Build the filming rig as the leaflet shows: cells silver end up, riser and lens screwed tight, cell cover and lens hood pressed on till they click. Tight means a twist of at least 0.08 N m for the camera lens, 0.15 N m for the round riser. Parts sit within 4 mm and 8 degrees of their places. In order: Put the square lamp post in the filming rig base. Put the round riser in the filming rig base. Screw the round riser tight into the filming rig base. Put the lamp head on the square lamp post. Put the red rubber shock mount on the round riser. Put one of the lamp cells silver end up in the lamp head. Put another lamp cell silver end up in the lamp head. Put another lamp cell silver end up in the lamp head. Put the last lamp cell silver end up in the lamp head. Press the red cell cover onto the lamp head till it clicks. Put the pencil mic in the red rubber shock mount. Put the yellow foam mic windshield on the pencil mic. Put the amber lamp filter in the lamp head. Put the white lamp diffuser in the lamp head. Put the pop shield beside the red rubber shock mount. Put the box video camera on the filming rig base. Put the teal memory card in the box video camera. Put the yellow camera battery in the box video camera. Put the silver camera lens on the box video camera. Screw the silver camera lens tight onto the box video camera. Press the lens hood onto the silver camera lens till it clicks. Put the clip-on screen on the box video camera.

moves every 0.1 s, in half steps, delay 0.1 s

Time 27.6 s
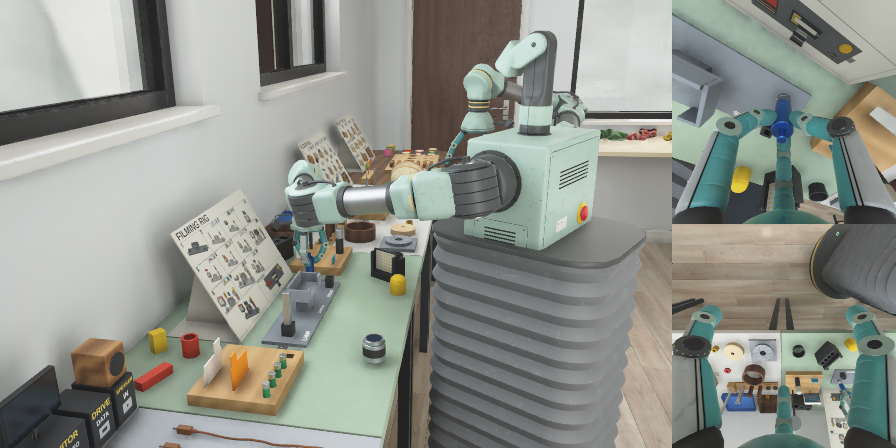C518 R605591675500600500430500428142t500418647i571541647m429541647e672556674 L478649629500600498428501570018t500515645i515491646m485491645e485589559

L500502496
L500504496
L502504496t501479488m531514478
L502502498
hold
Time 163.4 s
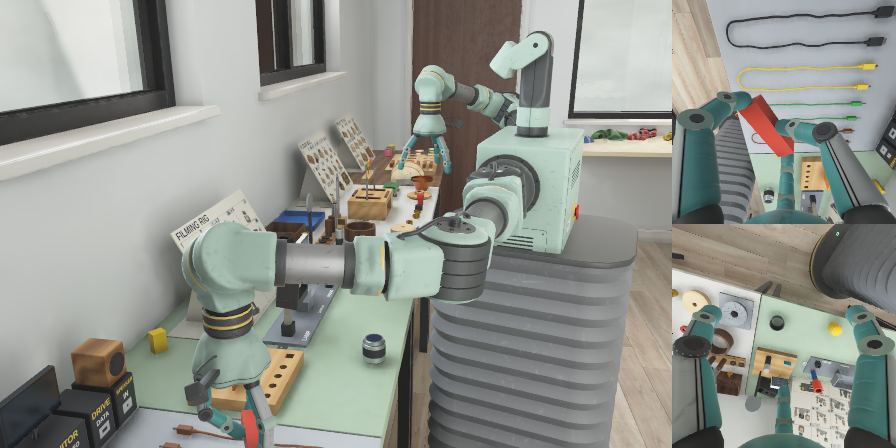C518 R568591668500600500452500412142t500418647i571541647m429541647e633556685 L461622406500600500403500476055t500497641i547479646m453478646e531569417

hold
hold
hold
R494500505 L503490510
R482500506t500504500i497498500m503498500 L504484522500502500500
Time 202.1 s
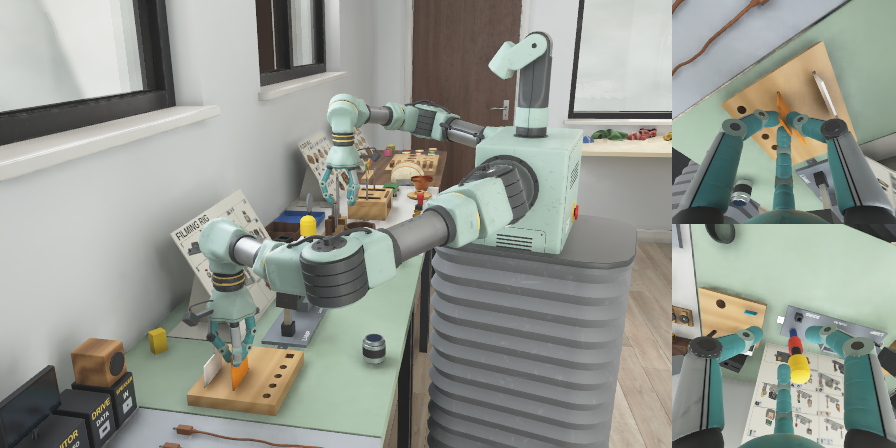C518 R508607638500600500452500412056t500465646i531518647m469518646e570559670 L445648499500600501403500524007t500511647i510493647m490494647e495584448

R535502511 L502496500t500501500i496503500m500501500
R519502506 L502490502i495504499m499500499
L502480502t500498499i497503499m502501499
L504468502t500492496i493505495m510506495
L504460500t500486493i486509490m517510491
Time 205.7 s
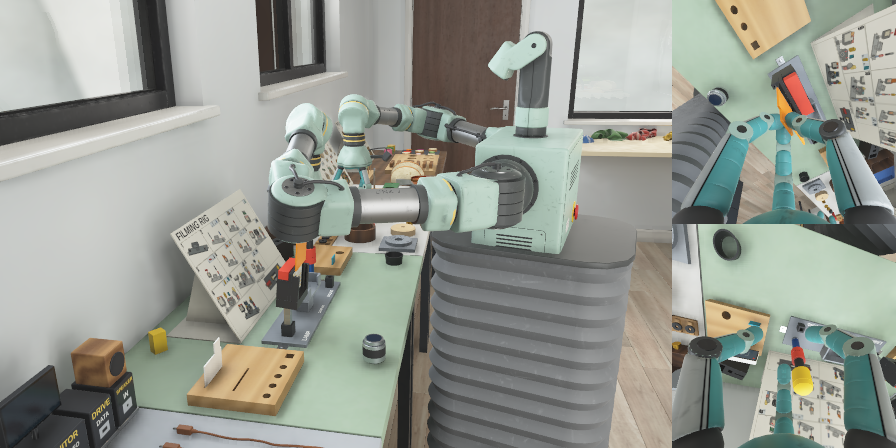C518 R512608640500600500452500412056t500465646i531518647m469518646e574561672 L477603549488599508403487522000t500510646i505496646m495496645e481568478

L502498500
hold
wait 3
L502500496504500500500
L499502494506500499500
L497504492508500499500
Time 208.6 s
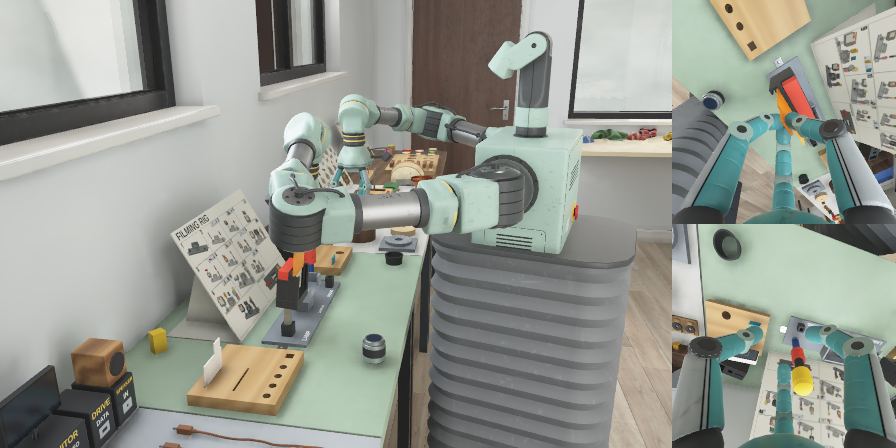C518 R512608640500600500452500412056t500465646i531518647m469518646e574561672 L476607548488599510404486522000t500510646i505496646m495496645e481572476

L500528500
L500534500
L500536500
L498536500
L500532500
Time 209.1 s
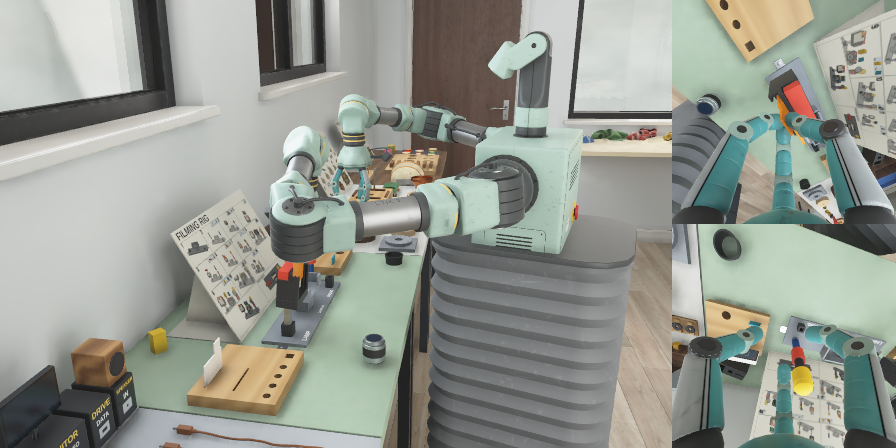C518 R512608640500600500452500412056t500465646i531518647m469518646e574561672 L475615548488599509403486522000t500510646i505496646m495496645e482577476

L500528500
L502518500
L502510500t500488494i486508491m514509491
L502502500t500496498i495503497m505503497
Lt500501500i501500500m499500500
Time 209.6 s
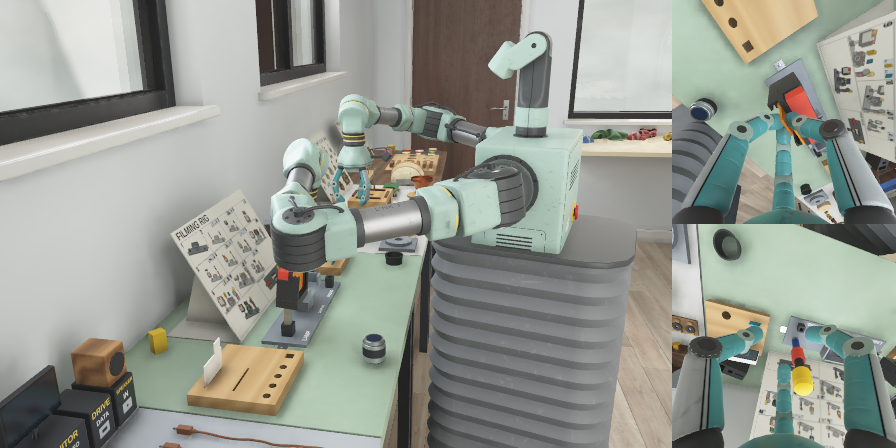C518 R512608640500600500452500412056t500465646i531518647m469518646e574561672 L475620549488599510404486522000t500510647i506496646m494496646e482580475

Lt500502500i502499500m498499500
Lt500503500i503499500m497499500
Lt500503499i503498499m497498499
Lt500506499i506497500m494497500
Lt500504500i506497501m494497501
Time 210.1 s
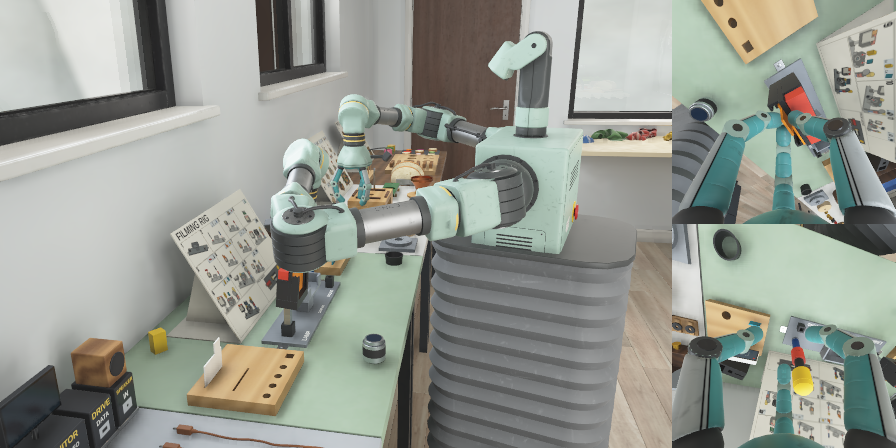C518 R512608640500600500452500412056t500465646i531518647m469518646e574561672 L475620549488599510404486522008t500515646i509494646m491494645e482580475

Lt500502500m495498501
hold
hold
hold
L504488500
L506476497
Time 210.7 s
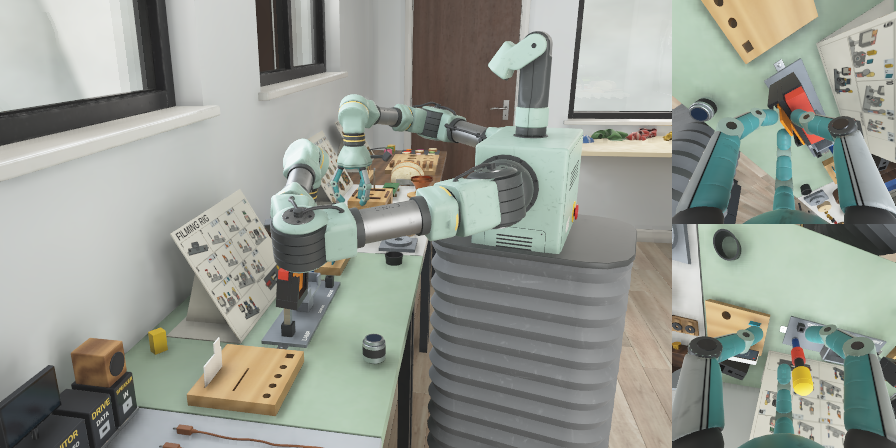C518 R512608640500600500452500412056t500465646i531518647m469518646e574561672 L475620548488599509403486522018t500518646i514492647m485491646e482580475

L506460495
L501452490
L486456477498500496500
L464466463495500494500
L436482444493500493500
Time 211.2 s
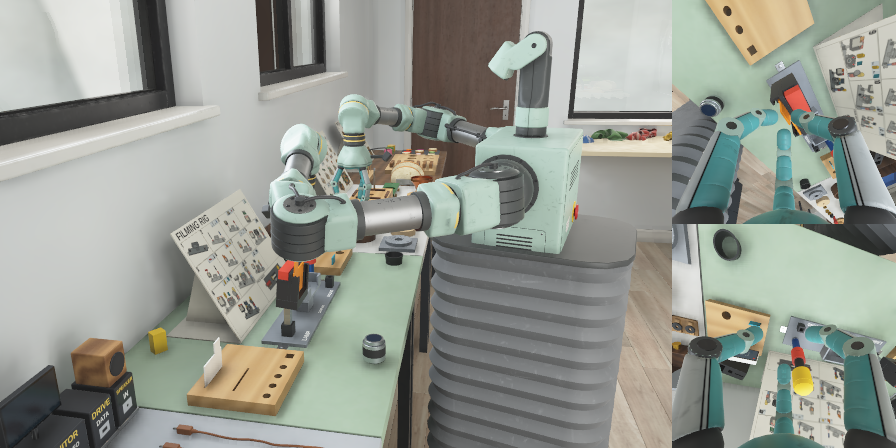C518 R512608640500600500452500412056t500465646i531518647m469518646e574561672 L472611545490599508403488522018t500518646i514492647m485491646e482574473

L417496429493500495500t500501500i502499500m499499500
L404512419495500494500
L400528417495502494500i502499500m498499500
L400544419495502494500t500501500
L406560424496500496500t500501500i501499500
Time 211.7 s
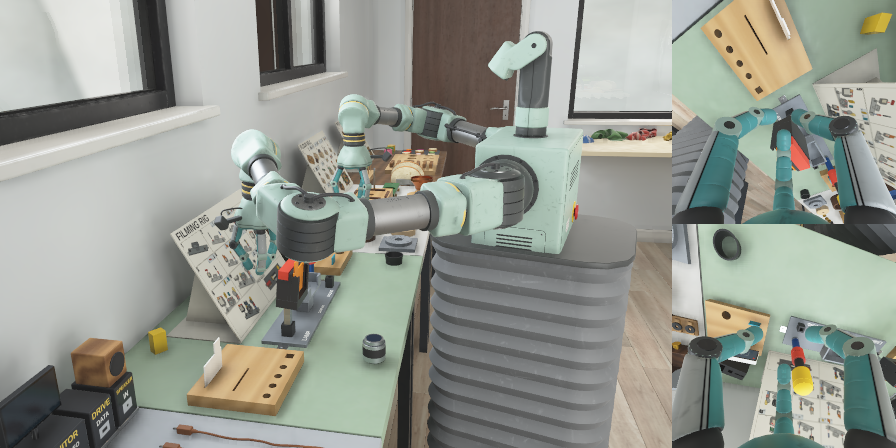C518 R512608640500600500452500412056t500465646i531518647m469518646e574561672 L451615526496600504403495524022t500519646i516491647m484491646e486572463

L417576433496500496500
L428586444496500496500
L448586461496500498500
L467578475496500498500
L487560487
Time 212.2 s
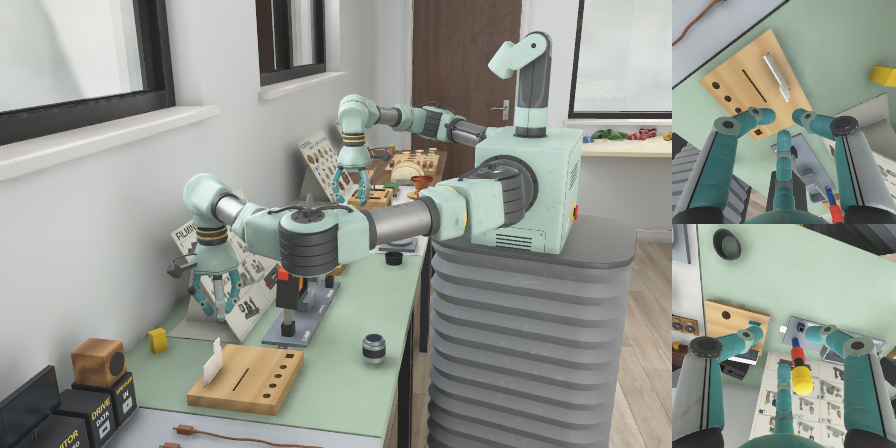C518 R512608640500600500452500412056t500465646i531518647m469518646e574561672 L435634513500600501403499524023t500519646i517490647m483490646e486579463

L495538494
L502516500
L502504502
hold
hold
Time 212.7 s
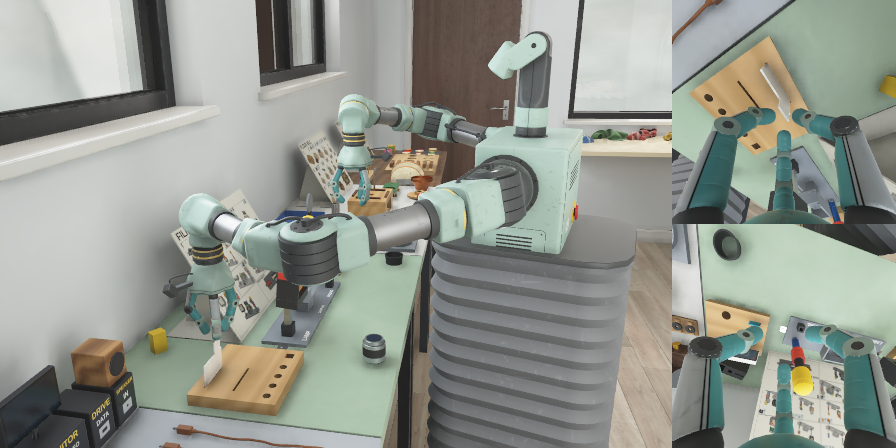C518 R512608640500600500452500412056t500465646i531518647m469518646e574561672 L434640513500600501403499524023t500519646i517490647m483490646e486582464

hold
L506502501498500500500
L508510501498502500500
L508524501
L506532501
L504530502
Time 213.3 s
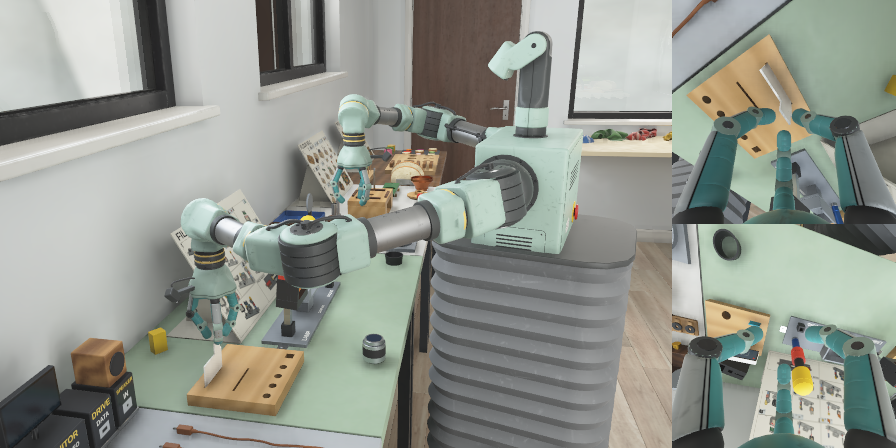C518 R512608640500600500452500412056t500465646i531518647m469518646e574561672 L434644513500600500403500524023t500519646i517490647m483490646e486584464

L504522502t500496500i496503500m503502500
L504510502m504502500
L504504500t500496500i495503500m504502500
Lt500496500i495503500m504502500
Lt500496500i495503500m504502500
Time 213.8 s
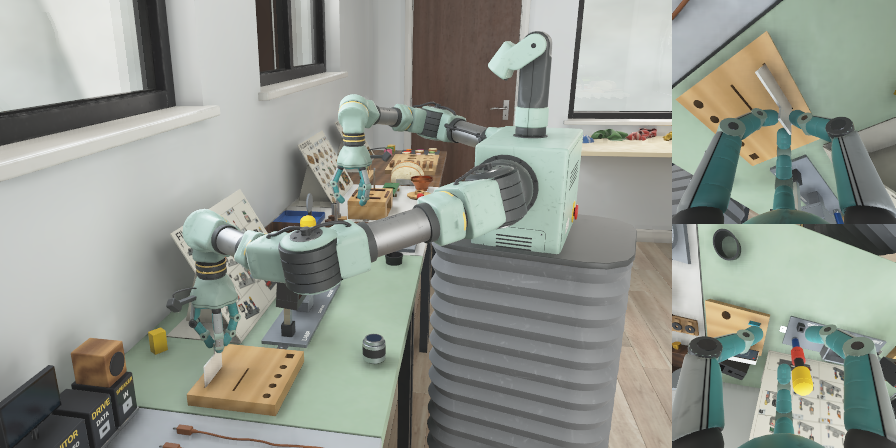C518 R512608640500600500452500412056t500465646i531518647m469518646e574561672 L435648513500600500403500525013t500514646i512493647m487493647e487586464

Lt500496500i495503499m504503500
Lt500496500i495503499m504503500
Lt500501500i499501500m504503500
L504494502t500501500m505503500
L504488502t500499499i499501499m504502499
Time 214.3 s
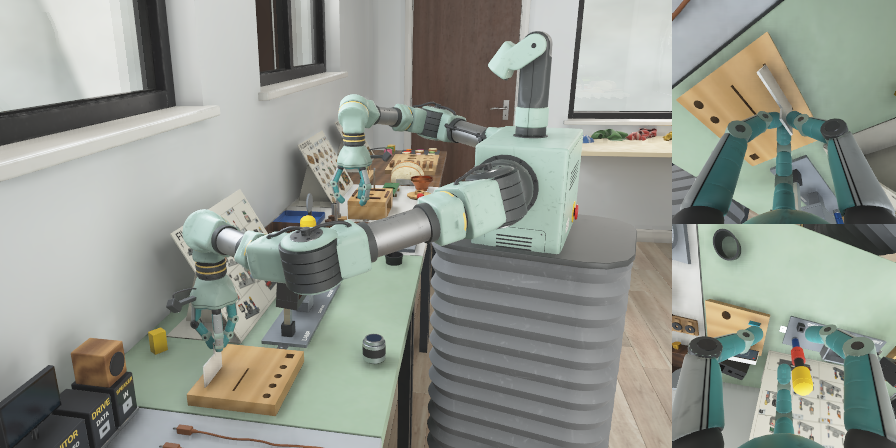C518 R512608640500600500452500412056t500465646i531518647m469518646e574561672 L435648513500600500403500524005t500513647i508495647m492496647e487586464

L502480502t500492497i491505495m508504495
L502468500t500486493i484509489m514508489
L504460500t500483490i479512485m518511485
L504460502t500484491
L504470502i481511487
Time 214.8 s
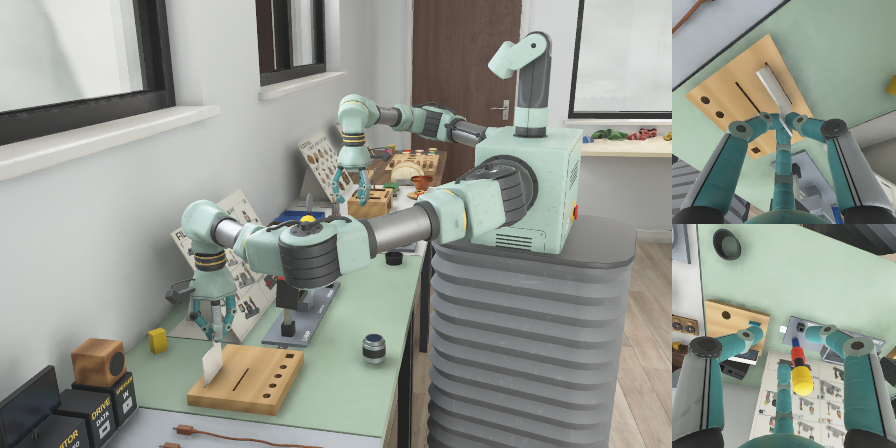C518 R512608640500600500452500412056t500465646i531518647m469518646e574561672 L435642513500600500403500524000t500510646i506496646m495496645e486582464

L502480502m517511487
hold
hold
hold
L508488501
L516478504498500500500
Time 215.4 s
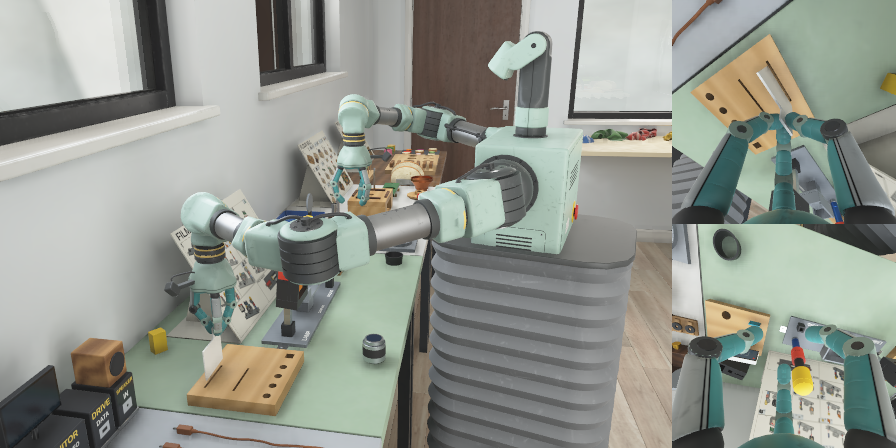C518 R512608640500600500452500412056t500465646i531518647m469518646e574561672 L435640513500600500403500524000t500510646i506496646m495497645e486581464

L533460509
L552444515498500502500
L576430519
L597424523500500502500
L611424530500500502500
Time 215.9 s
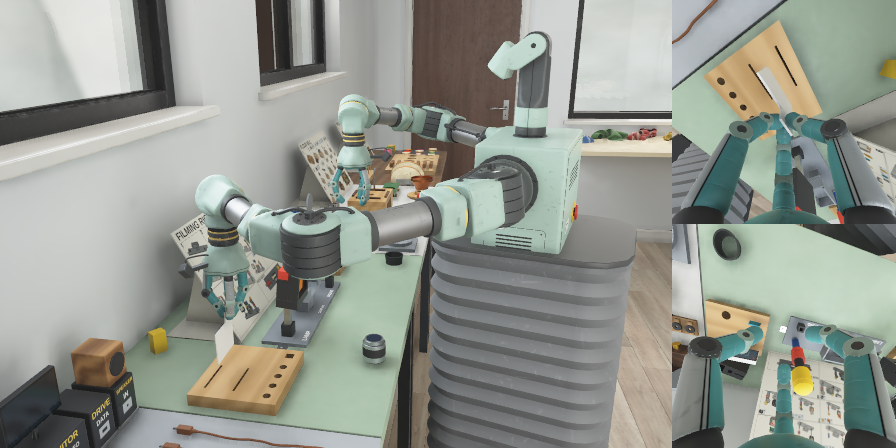C518 R512608640500600500452500412056t500465646i531518647m469518646e574561672 L445629516498600499403499524000t500510646i506496646m495497645e488576459

L618428535500500502500
L619430545500500502500
L616434557e481484538
L605436574500500502500
L593438590
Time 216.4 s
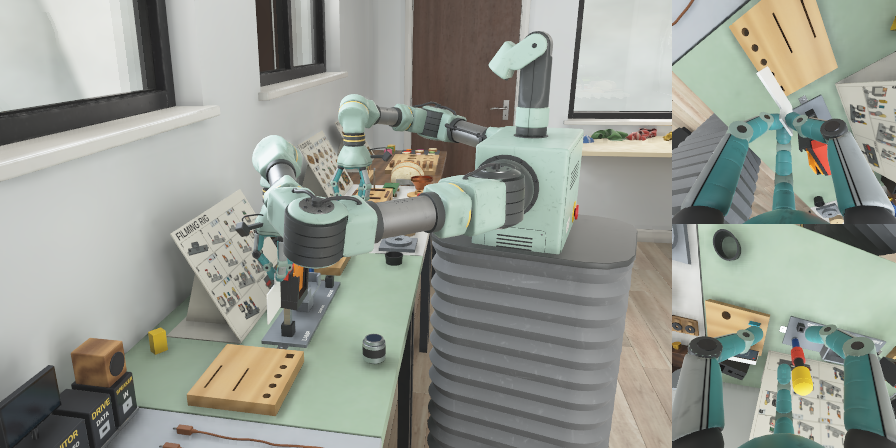C518 R512607640500600500452500412056t500465646i531518647m469518646e573561672 L471613527495600499403496524000t500510646i506496646m495497645e486571462

L572442606498500502500
L551448614498500502500e468456626
L526460610e477460619
L509472594500500502500e487470598
L498488566500500504500
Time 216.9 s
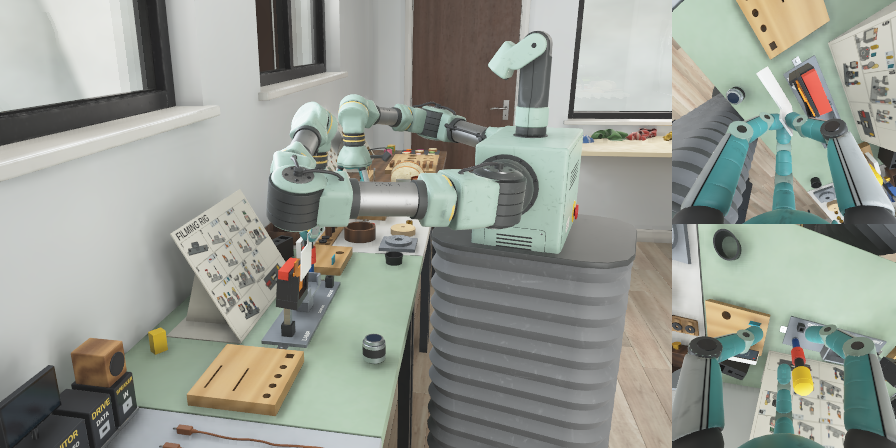C518 R512608640500600500452500412056t500465646i531518647m469518646e573561672 L483601551493600498403494524000t500510646i506496646m495497645e480562487

L494500541
L496504518
L499504506
L500506500
L502506498
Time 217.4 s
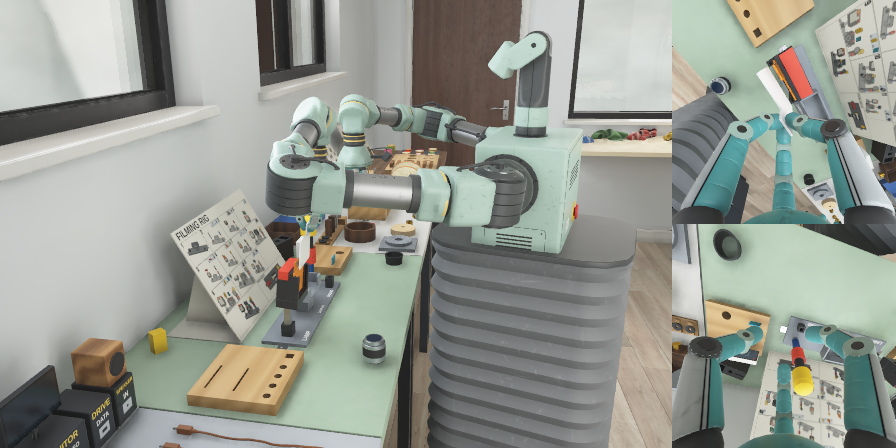C518 R512608640500600500452500412056t500465646i531518647m469518646e574561672 L482601559492600498403492524000t500510646i505496646m495497645e479562493

L502504498
L502502498
hold
hold
L502498500
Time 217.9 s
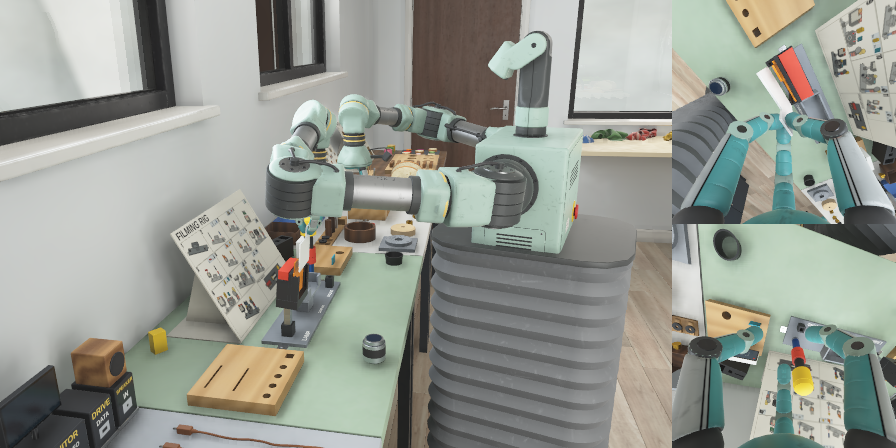C518 R512608640500600500452500412056t500465646i531518647m469518646e574561672 L482603559492600498403492524000t500510646i505496646m495497645e479563493

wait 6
L502498498
hold
hold
L502500498498500502500
L502504500496500504500
L500504502494500505500
L500504502492500505500
L500502502
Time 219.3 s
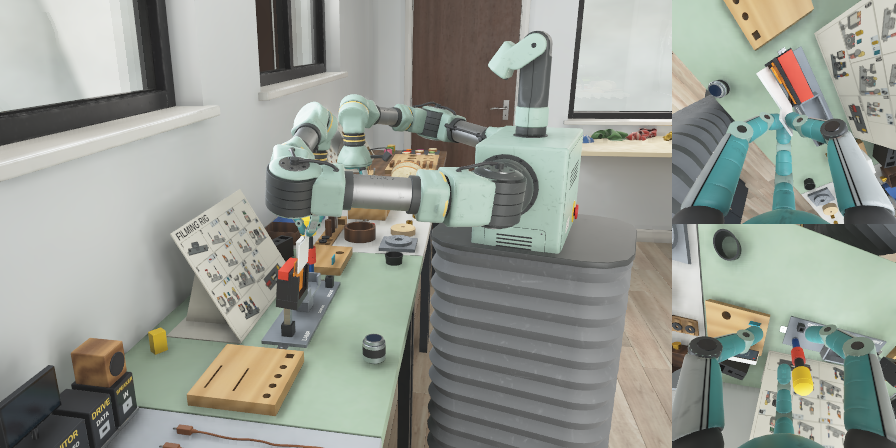C518 R512608640500600500452500412056t500465646i531518647m469518646e574561672 L481604559489599496404491525000t500510646i505496646m495497645e479562494

L502504500496500502500
L502502500
L504502500
L502502500
L502502500
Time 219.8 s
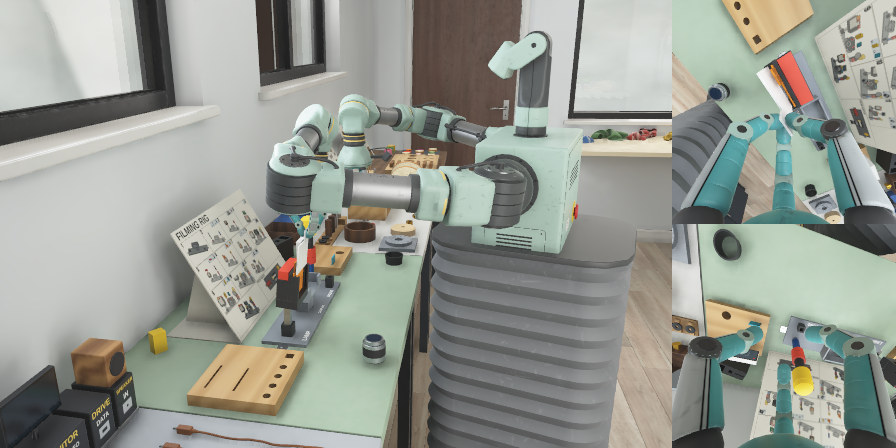C518 R512608640500600500452500412056t500465646i531518647m469518646e574561672 L481605559488599493404490525000t500510646i505496646m495497645e479562495

L502502500
hold
L502500500502500500500
L502500496506502499500
L501502494
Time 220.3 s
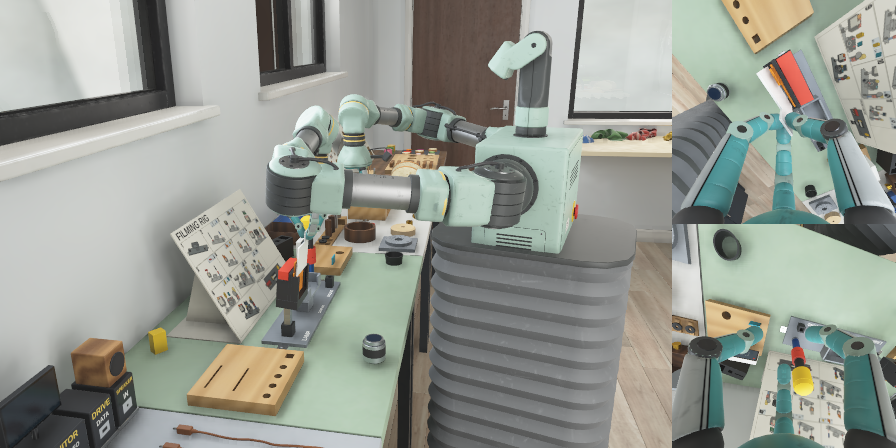C518 R512608640500600500452500412056t500465646i531518647m469518646e574561672 L481606560488599494404490525000t500510646i505496646m495497645e479563495

L501504492506500499500
L499502494504500500500
L500502496504500498500
hold
hold
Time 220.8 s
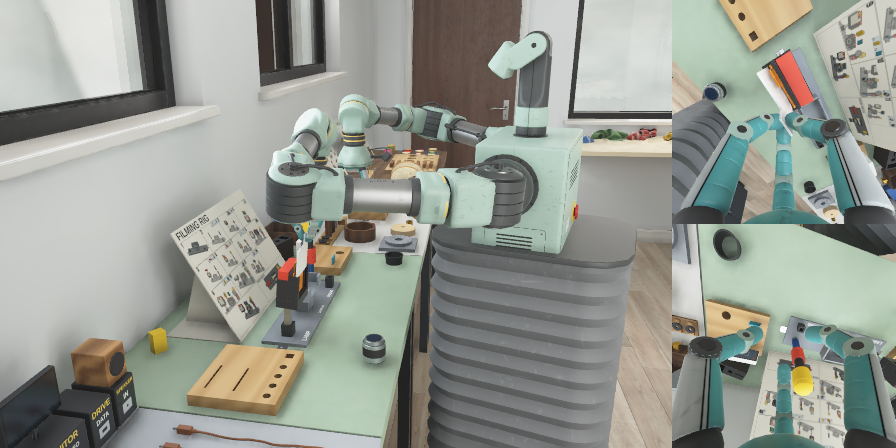C518 R512608640500600500452500412056t500465646i531518647m469518646e574561672 L481607559489599498404490525000t500510646i505496646m495497645e479565492

hold
L500502500500500498500
L498510502497500494500
L492516503497500490500
L488518503497500488500
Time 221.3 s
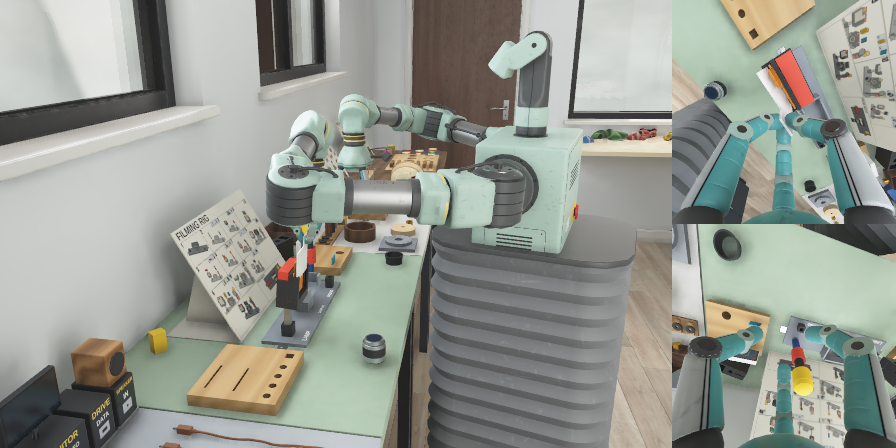C518 R512608640500600500452500412056t500465646i531518647m469518646e574561672 L480609559493600497403494525000t500510646i505496646m495497645e479566493

L484520503497500488500
L484520505495500488500
L484520505495500488500
L484518505497500488500
L484518503497500488500
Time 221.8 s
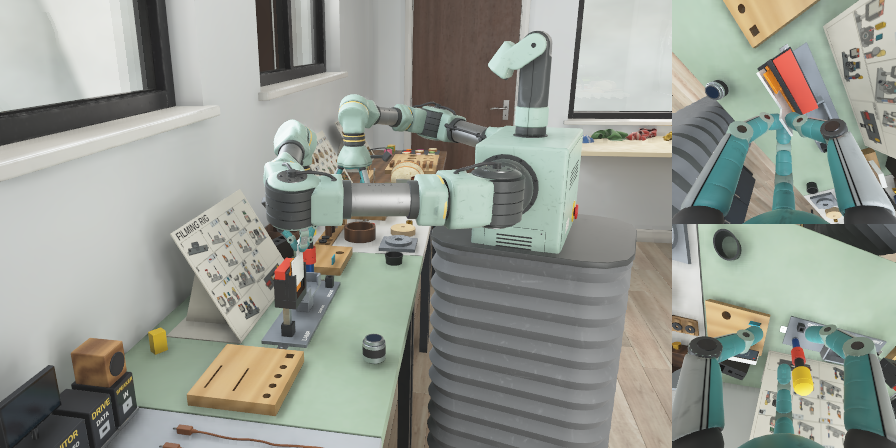C518 R512608640500600500452500412056t500465646i531518647m469518646e574561672 L476614560503600494403505525000t500510646i505496646m495497645e478569495

L484518503497500490500
L486518503497500490500
L488514503497500492500
L492508503497500494500
L498502500t500485492
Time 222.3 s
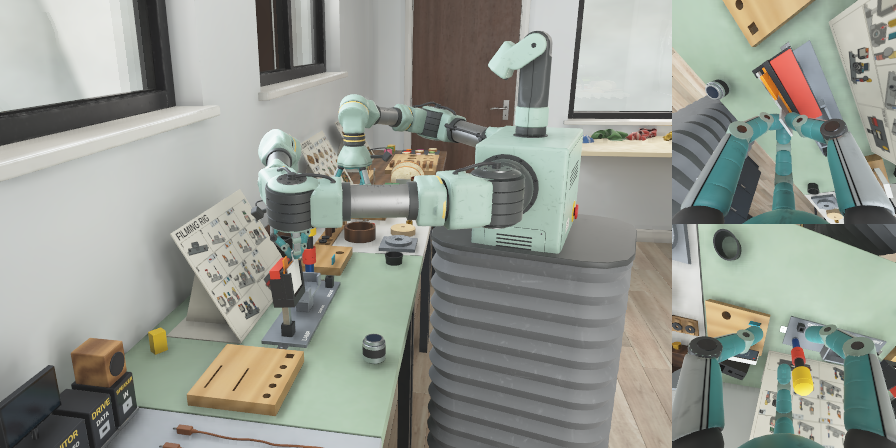C518 R512608640500600500452500412056t500465646i531518647m469518646e574561672 L473618561511599491404513525000t500509646i505496646m495496646e478570498

L504500498500500504500
L506500497503500508500i482512486
L510500497503500510500
L514500495503500510500
L516500495503500512500
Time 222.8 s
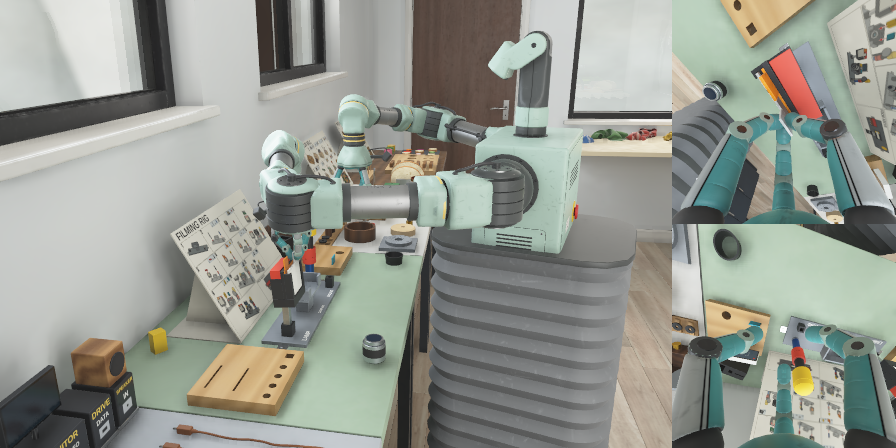C518 R512608640500600500452500412056t500465646i531518647m469518646e574561672 L474619561506599492403508525000t500510646i505496646m495496645e478571496

L516500495503500512500
L516498497503500510500
L514498497503500508500t500489494i486509491m514508491
L510498497t500496498i495503497m505503497
Lt500501500i501500500m499500500
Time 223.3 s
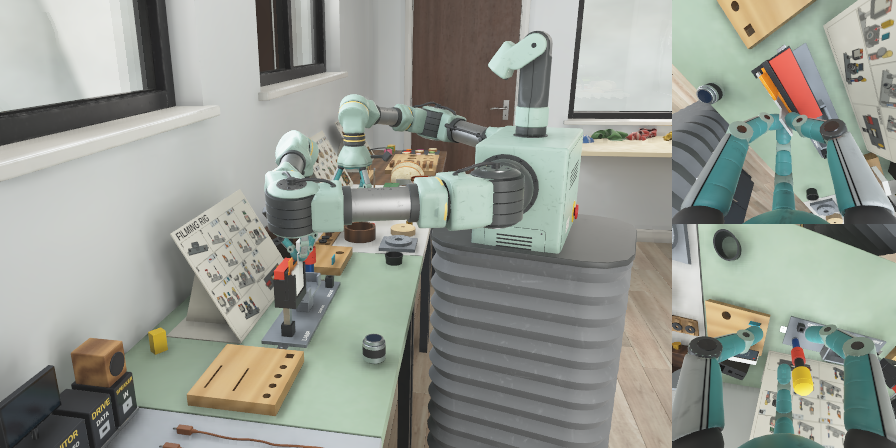C518 R512608640500600500452500412056t500465646i531518647m469518646e574561672 L476619560499600494403500525000t500510646i506496646m495496646e478572494

Lt500502500i502499500m498499500
Lt500503500i503499500m497499500
Lt500503499i503498499m497498499
Lt500506500i507497500m494497500
Lt500503500
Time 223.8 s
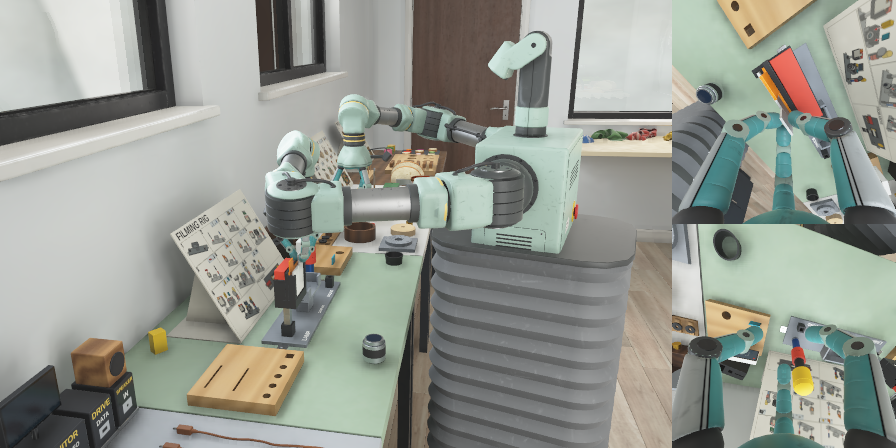C518 R512608640500600500452500412056t500465646i531518647m469518646e574561672 L477619560499600494403500525011t500516646i510493646m490494645e478572494

Lm495498501
hold
hold
hold
L502488500
L502476500
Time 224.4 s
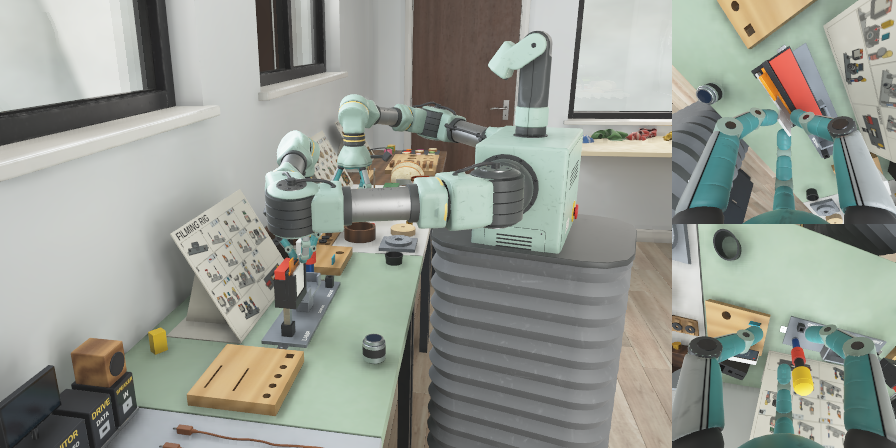C518 R512608640500600500452500412056t500465646i531518647m469518646e574561672 L477619560499600494403500525018t500517646i515492646m485492646e478572494

L502460500
L503450494
L504450474502500500500
L505456447504500500500
L504468415506500499500
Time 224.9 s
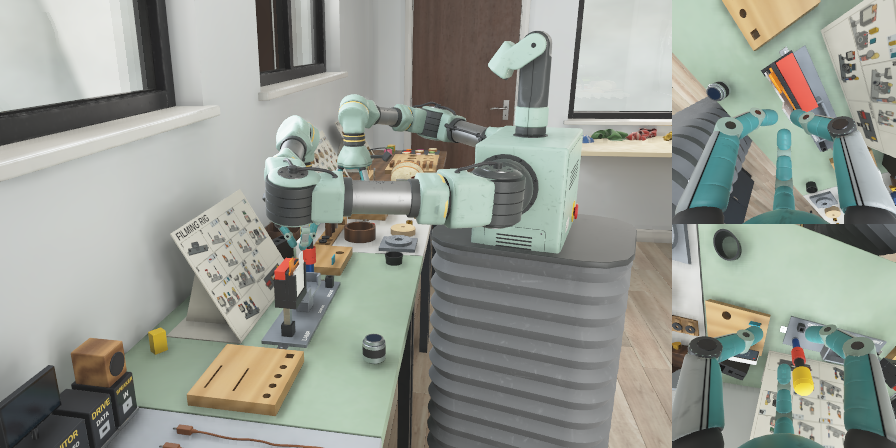C518 R512608640500600500452500412056t500465646i531518647m469518646e574561672 L477609556499600495403500525018t500517646i515492646m485492646e479566490

L506476393506500499500
L506488391506500497500
L505494407504500498500
L504500435
L502500462502500500500
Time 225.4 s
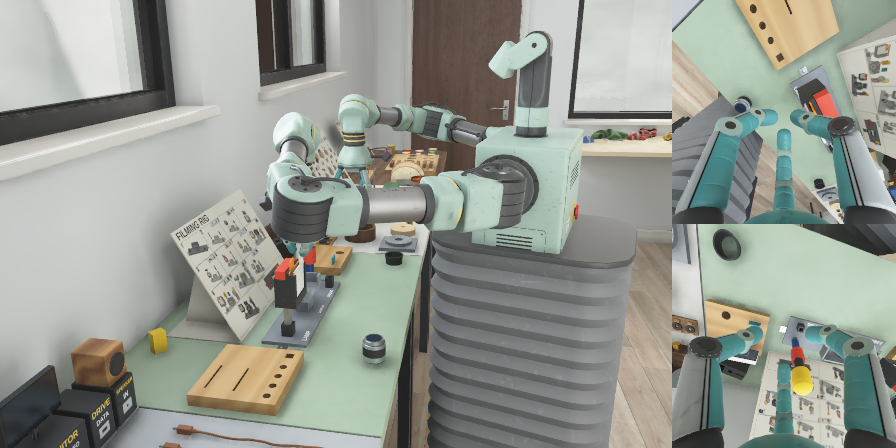C518 R512607639500600500452500412056t500465646i531518647m469518646e574561672 L478607534500600500403500525018t500517646i515492646m485492646e485566467

L502500484
hold
hold
hold
B500500501
B500498506
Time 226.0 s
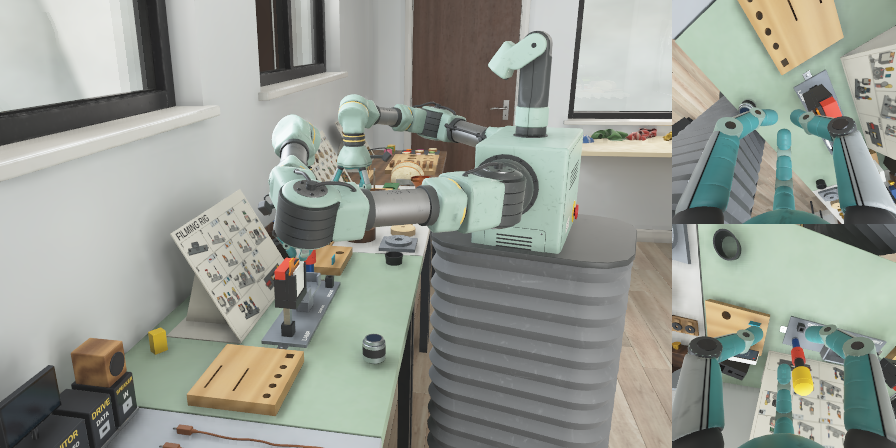C518 R512608640500600500452500412056t500465646i531518647m469518646e573561672 L478607532500600501403499525018t500517646i515492646m485492646e486566464

B499495516
B499492528
B498489538
B498485548
B498482558
